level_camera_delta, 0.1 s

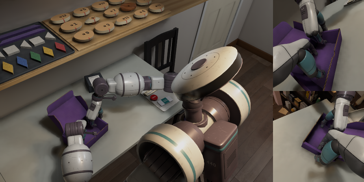R -150 1252 1010, 14 97 20, -58 24 -78, 11, tips 22 38 152, 23 85 154, 9 54 88. L -226 1265 898, -1 100 0, 12 0 -99, 49, tips 23 -12 152, 21 -109 154, 9 -54 93. Base. Camera 2087, 5 69 72, 100 -7 0

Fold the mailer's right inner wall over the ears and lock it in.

R501506505501500499497t500500500i500494499m500500499 L500519497501500500514t500514500i501502501m500500500 B500500500
